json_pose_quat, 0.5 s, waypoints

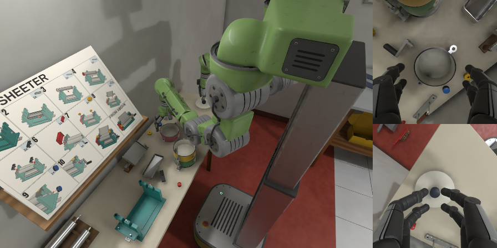R 444 -380 866, 0 0 -100, -70 71 0, 24, tips 19 -20 147, 18 20 146, -18 20 146, -18 -20 146. L 479 -24 889, 0 0 -100, 70 71 0, 122, tips 19 69 146, 18 -69 147, -18 -69 147, -18 69 146. Base. Camera -28 598 1679, 38 -60 -70, -86 -52 -2
{"right": {"position": [0.444, -0.380, 0.866], "rotation": [0.000, -0.378, 0.926, 0.001], "gripper": 0.024, "thumb": [0.019, -0.020, 0.147], "index": [0.018, 0.020, 0.146], "middle": [-0.018, 0.020, 0.146], "ring": [-0.018, -0.020, 0.146]}, "left": {"position": [0.479, -0.024, 0.889], "rotation": [0.001, -0.379, -0.926, 0.001], "gripper": 0.122, "thumb": [0.019, 0.069, 0.146], "index": [0.018, -0.069, 0.147], "middle": [-0.018, -0.069, 0.147], "ring": [-0.018, 0.069, 0.146]}, "base": [0.000, 0.000, 0.000]}

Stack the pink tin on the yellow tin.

{"right": {"index": [0.018, 0.020, 0.147], "middle": [-0.018, 0.020, 0.147]}, "left": {"position": [0.480, -0.024, 0.846], "rotation": [0.000, -0.379, -0.926, 0.001], "gripper": 0.115, "thumb": [0.019, 0.062, 0.146], "index": [0.018, -0.064, 0.147], "middle": [-0.018, -0.064, 0.147], "ring": [-0.018, 0.063, 0.146]}}
